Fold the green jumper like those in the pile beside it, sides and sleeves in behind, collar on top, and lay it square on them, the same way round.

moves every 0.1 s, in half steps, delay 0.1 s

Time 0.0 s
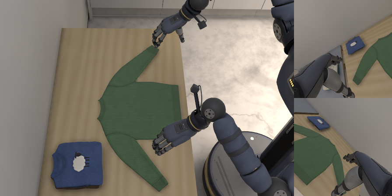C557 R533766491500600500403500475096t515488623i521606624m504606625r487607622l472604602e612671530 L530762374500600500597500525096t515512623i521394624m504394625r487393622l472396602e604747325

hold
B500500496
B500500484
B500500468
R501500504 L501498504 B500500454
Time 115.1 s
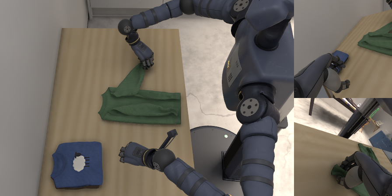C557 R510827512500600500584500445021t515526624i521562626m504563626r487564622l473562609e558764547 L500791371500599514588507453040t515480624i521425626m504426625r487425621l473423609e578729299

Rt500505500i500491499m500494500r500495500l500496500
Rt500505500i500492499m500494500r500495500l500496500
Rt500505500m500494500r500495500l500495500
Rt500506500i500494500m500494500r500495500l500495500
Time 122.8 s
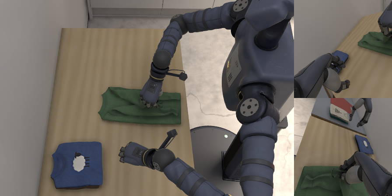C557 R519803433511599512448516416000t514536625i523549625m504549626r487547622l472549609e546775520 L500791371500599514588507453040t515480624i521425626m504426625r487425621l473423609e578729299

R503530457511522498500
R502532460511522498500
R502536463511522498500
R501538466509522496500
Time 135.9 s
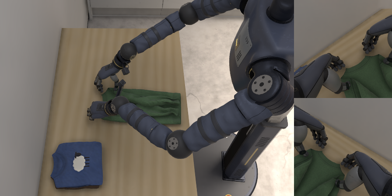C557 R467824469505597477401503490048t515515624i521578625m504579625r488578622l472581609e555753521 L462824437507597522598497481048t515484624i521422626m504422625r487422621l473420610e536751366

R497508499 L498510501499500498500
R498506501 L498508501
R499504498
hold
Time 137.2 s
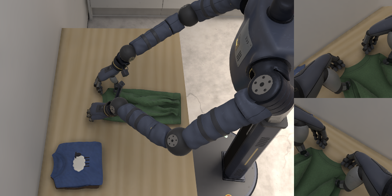C557 R466827468505597478401503490048t515515624i521578625m504579625r488578621l472581609e555754519 L462827437508597522598496481048t515484624i521422626m504422625r487422621l473420610e536751368

hold
Rr499501500 L500504500
R502508499m500500501
Rr499502500 L500506500
R502508499r500502501
Rr500502501 L501506502r500499501
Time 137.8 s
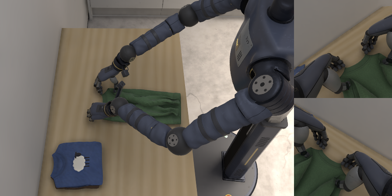C557 R466827468504597478400502490048t515515624i521578625m504578625r487578621l472581609e555754519 L462827437507597522598497481048t515484624i521422626m504422625r487422621l473420610e536751369

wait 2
Rm500501501 L500508500
Rt500505500i500495500m500495500r500495500l500496500 Lt501495500i500506499m500504500r500505500l500504500
R504510499 L503508501m500504500
R507510500t500505500i500495500m500495500l500496500 L504508499i500505500m500505500r500505500
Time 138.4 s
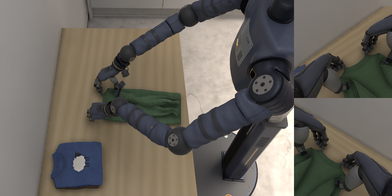C557 R466827468504597477401502490042t515518624i521575625m504575625r487576621l472578609e555754519 L462827437507597522598497481041t515482624i521426625m504425625r487424621l473423609e536751369

R510510501t500505500i500495500m500495500r500495500l500496500 L508508497t500496500i500504500m500504500r500505500l500504500
Ri500495500m500495500r500495500l500496500 L508508497t500496500i500504500m500504500
R508510502t500504500i500495500m500495500r500495500l500496500 L508508497i500505500m500504500r500505500l500504500
R508510502t500505500i500495500m500495500r500495500l500495500 L506508498t500497500i500504500m500504500r500505500l500504500
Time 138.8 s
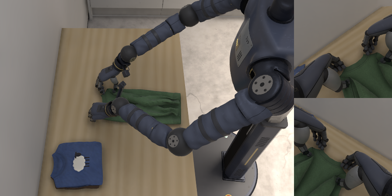C557 R467827468504597478401502490032t515522625i521569625m504569625r487572621l472573609e555754519 L463827437507597522598497481032t515478624i521431625m504430625r488427621l473427609e536752368

R509510503t500505500i500495500m500495500l500495500 L506508498t500496500i500504500m500504500l500504500
R509510503t500505500i500495500m500495500r500496500l500495500 L508508497i500504500m500504500r500504500l500505500
R508510502t500505500i500495500m500496500r500496500l500495500 L508508497t500496500i500504500m500504500r500504500l500505500
R508510502t500506500i500495500m500496500r500496500l500494500 L506508498t500496500i500504500m500504500r500504500l500505500
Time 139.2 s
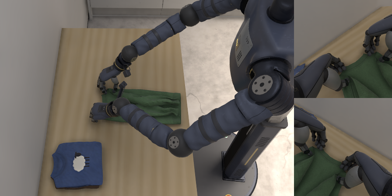C557 R468827468504597478401502490022t515527625i521563626m504564625r488568621l472567609e556755520 L464827437507597522598497481024t515474624i521436625m504434625r488431621l472432610e537752367

R508510502t500506500i500494500m500496501r500496500l501494500 L505508497t500496500i500504500m500504500r500504500l500506500
R508510502t500506500i500494500m500496501r500496500l501494500 L505508497t500496500i500504500m500504500r500504501l500506500
R508510502t499506499i500494499m500495500r500496501l500494500 L508508497t500496500i500504500m500504500r500504501l500506500
R508510502t499507499i500494500m500495500r500496500l500494500 Lt500496500i500505500m500504500r500504500l500506500
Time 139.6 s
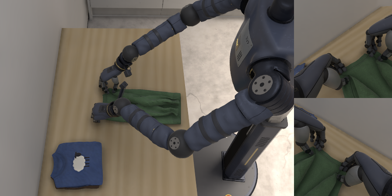C557 R469827468504597477401502490011t516532625i521556626m504559625r488563621l473559610e557755521 L465827437507597522598497481015t515470624i521441625m504439625r488435622l472439610e537752366

R508510502t499507499i500494500m500495500r500496500l500494500 L505508497t500496500i500505500m500504500r500505500l500506500
R508510502i500494500m500495500r500495500l500494500 L507508496t500495500i500505500m500505500r499505500l500506500
R508510502t500505500i500493498m500495500r500496500l500494500 L508508497t500495500i500505500m500505500r499504500l500506500
R509510503t500506500m500494500r500495500l500495500 L506508498t499495500i500505500m500505500r500505500l500506500
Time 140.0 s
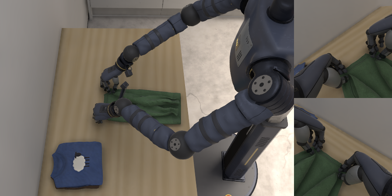C557 R470827468504597477401502490002t515536625i521551626m504555626r488558621l472552610e558755521 L466827437507597522598497481006t516466625i521446626m504444625r487440621l472447610e538753366

Rm500494500r500495500 L506508498t499494500i500506499m500505500r500505500
R507512503t500502499m500493499r500495500 Lt499494500i500506499m500505500r500505500
R507512503t500504499i499498500m500495499r500495500 Lt500493499i500505498m500506499r500505500
Rt501510497i499496499m500497498r500493500 L503510498t500496499m500506499r500505500
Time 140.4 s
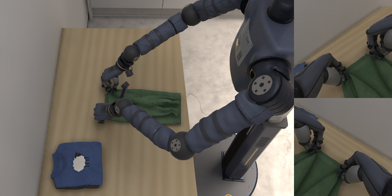C557 R470827468504597477401502490000t515536626i521550625m504552626r488552622l472549610e558755521 L466827437507597522598497481001t515464626i522450626m504447626r487446621l472451610e538753365

Rt501515496i499494498m500497498 Li499503499m500507499r500505500
R507510503t501517495m500496498 Lt500489497i499504498m500502498r500505500
Lt501484496i499506498m500502498
Ri499493497 Lt501482495i499507497m500503498
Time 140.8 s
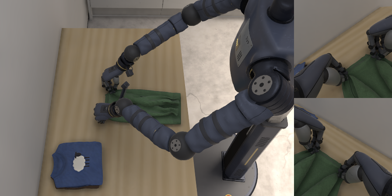C557 R470827468504597477401502490000t514538625i521551626m503553626r488547622l472549610e558755522 L466827437508597522598497481000t515464626i521452625m504448626r487452622l472451610e538753365

L502508496
hold
hold
Rt502522492i499487496m501493497 Lt503479492i499509496m501506497
Rt504531486i498482493m501490495 Lt504469485i498514493m501509495
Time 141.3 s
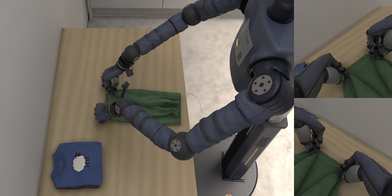C557 R471827468504597477401502490000t514539625i521552626m503553626r488547622l472549610e558755522 L467827437508597522598497481000t514461625i521454624m503448626r487453622l472451610e538753365

Rt504534483i497480491 Lt504466483i498516492m501510494
Rt505534483m502489494 Lm501510495
R502508503 L499506496500500500500
R502504503 L499502496i498516492
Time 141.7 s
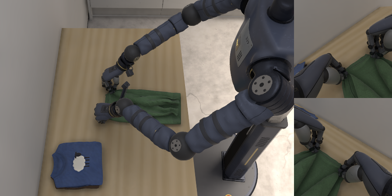C557 R471827469505597477401502490000t514541625i522550626m505553626r488547622l472549610e558755522 L467827437508597522598497481000t513459624i520453624m504447626r487453622l472451610e538753365

R503498501 L502496496498500501500
R503492501500502500500 L502490496499500503500
R506486501t504530486i497483492m499489495 L503484498t505472487i498514493
R507482500499500503500t503522491i497487495m499491496 L506480498502500503500t504480492i498510496m501508497
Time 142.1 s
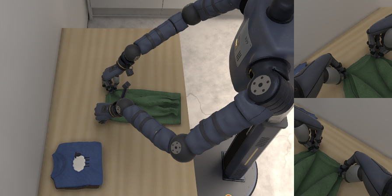C557 R471825469505597477400503491000t514541625i522551626m505554627r488547622l472549610e559756523 L467825436506597522598498481000t513458624i521454624m504446626r487453622l472451610e539753363

R508480502499500503500t502517494i498490496m499492497 L509480499t503485495i499507497m501507497
R509480499499500503500 L511482498499498503500
R509482499499500503500 L510482501499498503500
R510484501 L510482501501500502500t503484494
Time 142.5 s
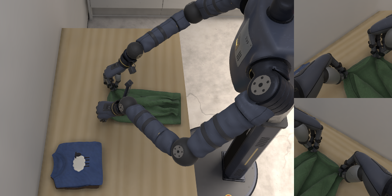C557 R473821469502597477400500491000t513541625i521551626m503553627r488547622l472549610e562756526 L469821436504597522598500482000t513458625i522453625m504446627r487453622l472451610e541754360

R510482501498500501500 L509480499
R509482499 L509482499501500502500
R509482499499500503500 L510482501
R509482499 L510482501501500502500
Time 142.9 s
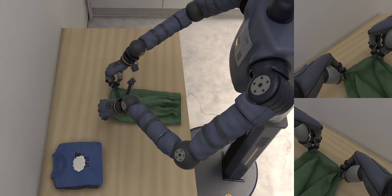C557 R475817469501597476400499491000t513541625i521551626m503553627r488547622l472549610e564756529 L471817436503597523598501482000t514458625i522453625m504446627r487453622l472451610e542754357

R509484499 L509484499501500502500
R507486500 L509488499
R504490499498500501500 L507490500
R504494499 L503492501
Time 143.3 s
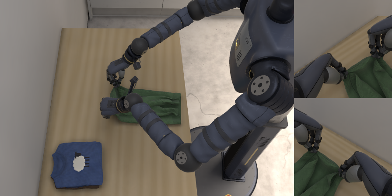C557 R476814468500597476400498491000t513541625i521551626m503553627r488547622l472549610e565755530 L473814436502597524598502482000t514458625i522453625m504446627r487453622l472451610e543753355

hold
hold
hold
R502494499 L503496498501500502500
R504488499501502502500 L506488498
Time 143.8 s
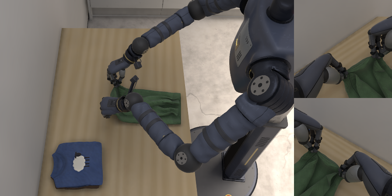C557 R477813468500597476400498491000t513541625i521551626m503553627r488547622l472549610e565755531 L473813436502597524598502482000t514458625i522453625m504446627r487453622l472451610e543753354

R509482499 L512480500499500503500
R513476498499500503500 L514474500499500503500
R514470500 L519472500501500502500e502494482
R519470500499500503500 L522468500502500503500
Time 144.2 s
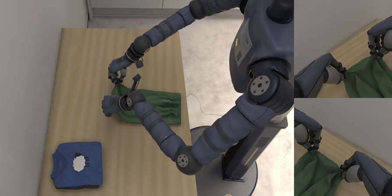C557 R479809468498597476400496491000t513541625i521551626m503553627r488547622l472549610e567755533 L476809436500597524598504482000t514458625i522453625m504446627r487453622l472451610e544753351

R523470499499500503500 L523468499
R525472498498500504500 L526470500502500503500
R525472498 L529472497502500503500
R528474498501502504500 L531474496501498504500
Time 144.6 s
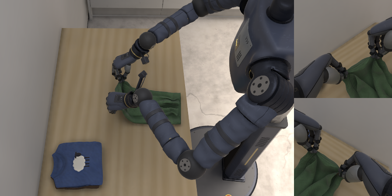C557 R484802468496597475401493492000t513541625i521551626m503553627r488547622l472549610e571755536 L481802436498597526598507482000t514458625i522453625m504446627r487453622l472451610e546753347

R531478499501502504500e519498518 L531476499
R532482498499500506500 L533480500502500503500
R532484498499500506500 L535482499503500505500
R534484497498502504500 L537482497502498506500
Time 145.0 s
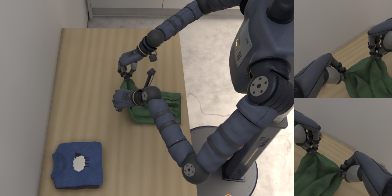C557 R490798468492596475401490493000t513541625i521551626m503553627r488547622l472549610e576755540 L488797435494596527598511483000t514458625i522453625m504446627r487453622l472451610e550754344

R537486497499502503500 L538484496501498504500e516502487
R535486499501502504500 L539486498501498504500e515500486
R535488499499500506500 L539488498501498504500e518504488
R538490499499500506500 L539488498501500504500
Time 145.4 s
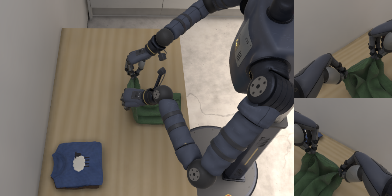C557 R498794467488596474401486494000t513541625i521551626m503553627r488547622l472549610e583755542 L496793435490596527598515485000t514458625i522453625m504446627r487453622l472451610e554755341

R538492499501502504500 L539492498501500504500
R538494496499502503500 L539494498501498504500
R538496496498502504500 L541496497502498503500
R539500498499502506500 L540498500502500503500
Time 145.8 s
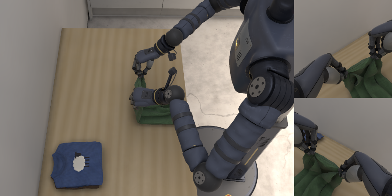C557 R506793467485595474402483495000t513541625i521551626m503553627r488547622l472549610e590756544 L505791434486595528597518486000t514458625i522453625m504446627r487453622l472451610e559757339

R539502498499500506500 L540502500501500504500
R539504498499500506500 L541506497502498506500
R539508498501502504500 L541508497502498506500
R539510498501502504500 L539510498501498504500e526508492
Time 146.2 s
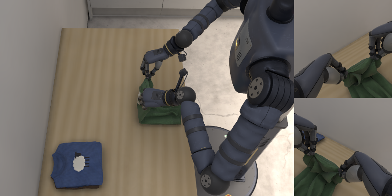C557 R514793466480594473402478496000t513541625i521551626m503553627r488547622l472549610e599757545 L513792434482594529597522487000t514458625i522453625m504446627r487453622l472451610e566759338

R538510499499502506500e535498506 L538512496501498504500e524506493
R535512499499502506500 L537514497501498504500e529506493
R537514497499500506500 L538514499501500504500e532508494
R537514497499500506500 L538514499502500506500e532508494
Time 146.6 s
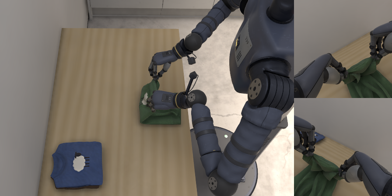C557 R522796466476593473403474498000t513541625i521551626m503553627r488547622l472549610e607756546 L522795433479593529596526488000t514458625i522453625m504446627r487453622l472451610e572761336

R537516497501502504500 L539516498502498506500e533506495
R535516499499502506500 L537518497502498506500e531506496
R535518499499502506500 L537520497502498506500
R533520500499502506500 L535520499502498506500
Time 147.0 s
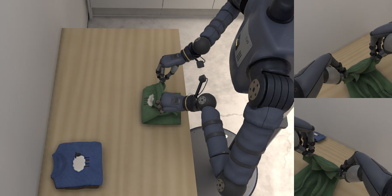C557 R530799466472592473405470499000t513541625i521551626m503553627r488547622l472549610e616756545 L530798433474592530595530489000t514458625i522453625m504446627r487453622l472451610e580762335

R532520498499502506500 L535522499502498506500
R532522498498502508500 L535524499502498506500
R531524499498504508500 L532526498502498506500
R531526499500504507500 L531526499503496508500
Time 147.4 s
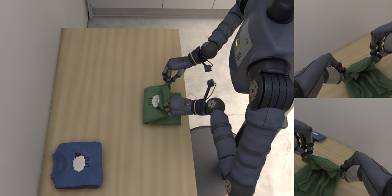C557 R537804465466590472406465501000t513541625i521551626m503553627r488547622l472549610e626756542 L537803433469590531593535491000t514458625i522453625m504446627r487453622l472451610e587763335

R528526498500502507500 L529530497503496508500
R525528498497502507500 L528530498502498506500
R521526498497504507500 L523528499502498506500e512502504
R518524498499502506500 L518524498
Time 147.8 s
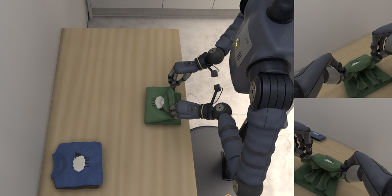C557 R542809465462588472408461503000t513541625i521551626m503553627r488547622l472549610e633756538 L543809433464588531592540494000t513458625i522453625m504446627r487453622l472451610e592764336

R512518500 L511520498502498503500
R507514500499502503500 L509514499
R504506499 L506506501
R503502501500500500500
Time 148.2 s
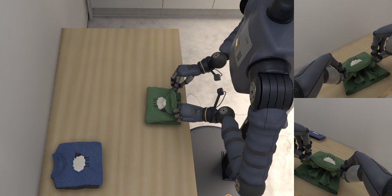C557 R545813465458587472409458504000t513541625i521551626m503553627r488547622l472549610e638756534 L546813432461586532591542495000t513458625i522453625m504446627r487453622l472451610e593765337

Re493500507
hold
R500500500
hold
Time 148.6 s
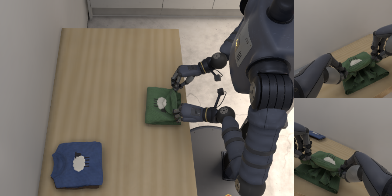C557 R545813465458587472409458504000t513541625i521551626m503553627r488547622l472549610e637756535 L546813432461586532591542495000t513458625i522453625m504446627r487453622l472451610e593765337

hold
hold
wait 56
R503502501 L502502499499500503500
R504504499499502503500 L504506499501498504500
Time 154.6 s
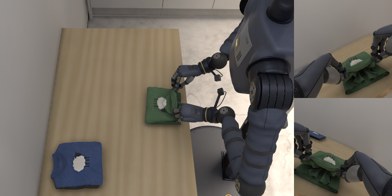C557 R545813465459587472409458504000t513541625i521551626m503553627r488547622l472549610e638756535 L546813432461586532590543495000t513458625i522453625m504446627r487453622l472451610e594765337

R506506501499502506500 L507508500501498504500
R508508502500502507500 L509508499501498504500
R510512501500502507500 L509512499500498507500
R512514500500502507500 L509514499501496509500
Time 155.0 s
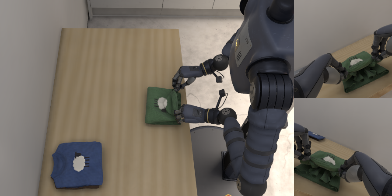C557 R547815465454585473411454506000t513541625i521551626m503553627r488547622l472549610e641756533 L547815432457584532588547497000t513458625i522453625m504446627r487453622l472451610e595766338

R511514502500502507500 L511514498501496509500
R511514502498502508500 L512514500502498506500
R512514500498502508500 L511514498502498506500
R512514500500504507500 L511514498501498509500
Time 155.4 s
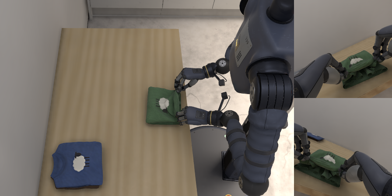C557 R549818465449581473415449507000t513541625i521551626m503553627r488547622l472549610e642756531 L549818432451581532586552499000t513458625i522453625m504446627r487453622l472451610e598767340

R510516501500504507500 L509516499501498509500
R510516501499502510500 L509516499501498509500
R507514500500502507500 L509514499502498506500
R507512500499502506500 L507512500502498506500
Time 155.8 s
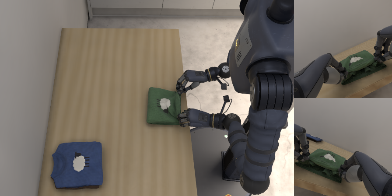C557 R551822465443578474418443509000t513541625i521551626m503553627r488547622l472549610e641757530 L551821432446578532582557501000t513458625i522453625m504446627r487453622l472451610e599768342

R507508500 L504508499501498504500
R504506499501500504500 L503506498499498503500
hold
hold
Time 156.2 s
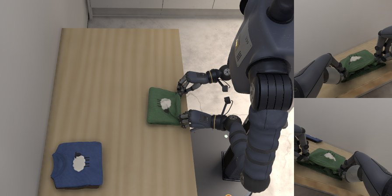C557 R552823465441576474420441510000t513541625i521551626m503553627r488547622l472549610e640758530 L552823432443576531581559502000t513458625i522453625m504445627r487453622l472451610e600768344

hold
Rt503514495i499492497m501495497r500502500l500502500 Lt503488495i498505498m500506497r500498500l500498500
R501500502t502501498i500502500m501504498r499511501l499509501 Lt502500498i500495501m500497498r499489501l499491501
Rt502487500i500513501m501513499r499520501l499521501 Lt502515500i500483501m500488498r499485501l499481500
Rt502482500i499518500r500521500l500520500 Lt502519501i500478501r500483500l500479500
Rt501482500i499518499m500513499l501511499 Lt502517501i499479500m500487500r501489499l501486499
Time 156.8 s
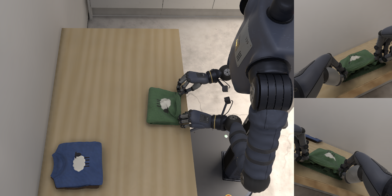C557 R552823465441576474420441510009t515536624i522558626m504561626r487561622l471563611e640758530 L552823431443576531581559502008t514465624i522445626m504438625r487441622l471438610e600768344

Rt500491500i500510499m500507499l502505499 Lt500508500i499484498m500493500r501491499l501493499
Ri500503499l501503499 Li500495499m500497500
Li500501500
hold
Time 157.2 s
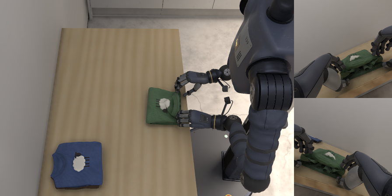C557 R552823466441576474420441510033t515523624i521571625m504570625r487571622l473571609e640758530 L552823431443576531581559502034t515477624i521427625m504429625r488430621l472428609e600768344

Rl500501500 Lr500499500
hold
hold
R500498500 L500498500
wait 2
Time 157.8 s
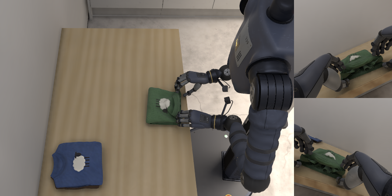C557 R552823465441576474420441510033t515523624i521570625m504571625r487571622l473573609e640758530 L552823431443576531581559502032t515477624i521430625m504430625r488429621l472427609e600768343

hold
hold
hold
R500498500 L500498500
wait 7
R502494499501500497500t500492500i500509500m500509500r500509500l500508500 L503496501t500508500i500491500m500492500r500492500l500492500
